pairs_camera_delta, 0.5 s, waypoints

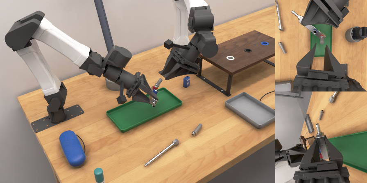R 55 31 1063, 85 47 22, -52 77 36, 22. L 102 -61 1110, -51 77 37, -40 -60 70, 30. Camera 767, -5 -80 -59

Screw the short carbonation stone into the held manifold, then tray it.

R: position x=+0 y=+0 z=+0 rotation rx=+0.1 ry=-0.1 rz=+0.2 grip=-10 | L: position x=-16 y=+20 z=+11 rotation rx=+0.1 ry=-0.2 rz=+0.4
